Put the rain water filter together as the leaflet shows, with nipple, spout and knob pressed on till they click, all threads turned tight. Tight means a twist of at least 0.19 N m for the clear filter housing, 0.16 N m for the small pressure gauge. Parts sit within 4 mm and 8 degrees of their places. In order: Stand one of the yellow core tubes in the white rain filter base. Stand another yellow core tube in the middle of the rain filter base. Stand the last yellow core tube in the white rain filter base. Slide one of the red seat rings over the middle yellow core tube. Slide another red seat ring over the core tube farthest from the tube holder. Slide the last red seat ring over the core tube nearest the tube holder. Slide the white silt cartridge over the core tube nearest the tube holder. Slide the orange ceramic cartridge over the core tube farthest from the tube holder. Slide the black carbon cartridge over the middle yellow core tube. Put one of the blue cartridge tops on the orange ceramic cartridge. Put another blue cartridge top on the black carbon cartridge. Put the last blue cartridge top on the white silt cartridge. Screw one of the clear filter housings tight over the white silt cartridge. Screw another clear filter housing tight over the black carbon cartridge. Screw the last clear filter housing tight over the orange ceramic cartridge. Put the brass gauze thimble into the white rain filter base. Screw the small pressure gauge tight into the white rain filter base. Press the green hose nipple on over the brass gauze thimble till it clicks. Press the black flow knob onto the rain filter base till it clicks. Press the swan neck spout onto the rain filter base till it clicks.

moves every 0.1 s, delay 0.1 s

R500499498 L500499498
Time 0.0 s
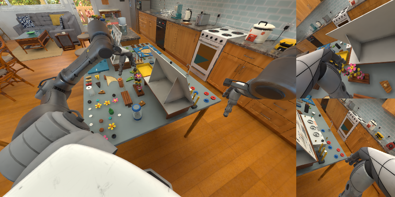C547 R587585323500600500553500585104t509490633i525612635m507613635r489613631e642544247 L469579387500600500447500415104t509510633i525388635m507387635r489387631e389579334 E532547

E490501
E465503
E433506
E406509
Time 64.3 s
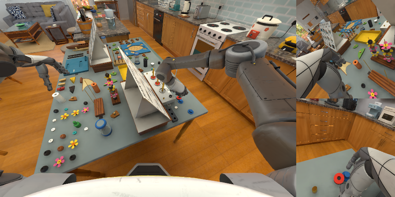C550 R554631374515595527587500450028t515520622i517582624m507547580r489544572e585544334 L391577346500600500500500400104t509510633i525388635m507387635r489387631e351578260 E500550

R502501499
R507508500
R512516500
R514520500
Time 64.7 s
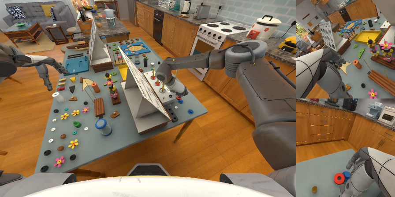C550 R555633374516595527587500450028t515520622i517582624m507547580r489544572e586545334 L391577347500600500500500400104t509510633i525388635m507387635r489387631e352578260 E500550

R513522500
R508522499
R503519499
R500515499t500499500
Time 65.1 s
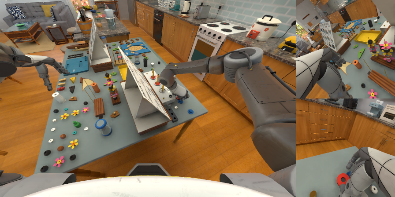C550 R560642375515595527587500450028t515520622i517582624m507547580r489544572e587551333 L391577347500600500500500400104t509510633i525388635m507387635r489387631e351578260 E500550

R500510499
R501505499
hold
Rt500498500
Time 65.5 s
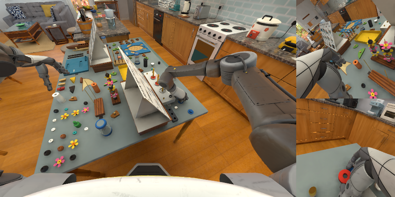C550 R560647375516595527587500450028t515520622i517582623m507547580r489544572e586554333 L391577347500600500500500400104t509510633i525388635m507387635r489387631e352578260 E500550

Rt500498501
R500503499t500501501i500498501
Rt500504501i500495501
Ri500495500
R501504499t501504500i501495500
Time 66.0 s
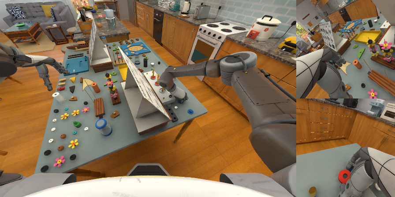C550 R560647375516595527587500450025t515521622i517579624m507547580r489544572e586554334 L391577347500600500500500400104t509510633i525388635m507387635r489387631e352578260 E500550

Rt501504500i501495500
hold
Rt501504501i500496501
Rt500501501i500499500
R501501499t500504500i500496499m500500497r500500497
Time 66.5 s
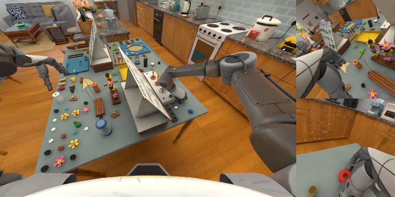C550 R560647375516595527587500450021t515524622i518575624m507547580r489544572e586554334 L391577347500600500500500400104t509510633i525388635m507387635r489387631e352578261 E500550

R501495501500499500500
R500487506500497500500t500505500i500495499m500500496r500500497
R497477518500491500500m500500497r500500497
R494471528500486500500t500503499i500497499m500500497r500500497
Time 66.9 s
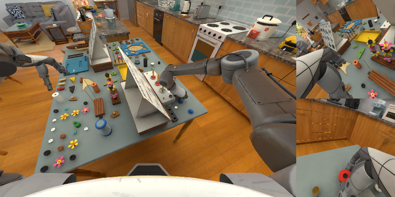C550 R559643377514595527589500453020t515524622i517574623m507547576r489544568e586552333 L391577347500600500500500400104t509510633i525388635m507387635r489387631e351577260 E500550

R493469531500482500500t500503499m500500497r500501497
R492469529500481500500t500503499
R491469526501481500500
R489468522501481500500
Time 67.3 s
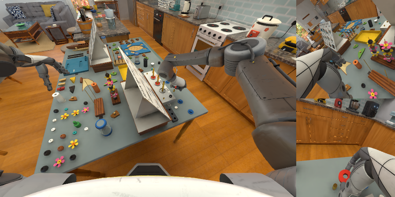C550 R555631391507595529598500478020t515524622i517574623m507547573r489545565e584543334 L391577346500600500500500400104t509510633i525388635m507387635r489387631e352578260 E500550

R487468517501480500500
R484468513500480500500
R481468508500481500500
R478469502501481500500
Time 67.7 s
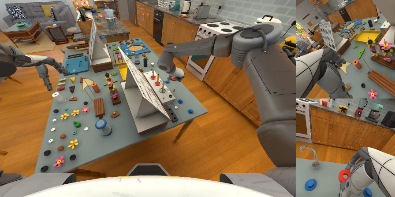C550 R548617398498595530600499508020t515524622i517574623m507547573r489545565e584533333 L391577346500600500500500400104t509510633i525388635m507387635r489387631e351578260 E500550

R474472493501481500500
R471477485500481501500
R468483476500481501500
R469492471500482500500t500504499
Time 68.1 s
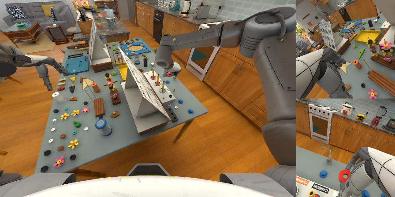C550 R536606394489595529594500535020t515524622i517574623m507547573r489545565e585523331 L391577346500600500500500400104t509510633i525388635m507387635r489387631e352578260 E500550

R478506476500488500500t500504499i501496499
R488515486500493501500t500505499m500500499r500500499
R496512494t500504500
Rt499503500i500497500
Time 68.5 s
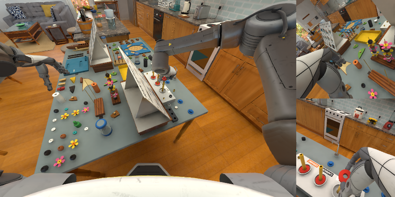C550 R527609386485595527586499550020t515525622i518574623m507547572r489545564e584522331 L391577347500600500500500400104t509510633i525388635m507387635r489387631e352578260 E500550

Rt499503499i500497499r500500501
Rt499503499m500500501
Rt500503499
R501499499
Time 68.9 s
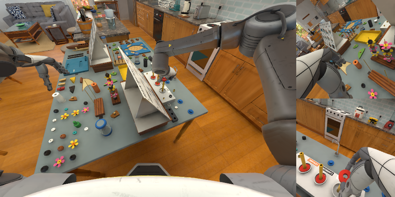C550 R527609386484595527586500550020t515524622i517574623m507547573r489545565e584522332 L391577347500600500500500400104t509510633i525388635m507387635r489387631e352578260 E500550

R501501499
R501504498
R501506498t499503500
R501505498t499503500
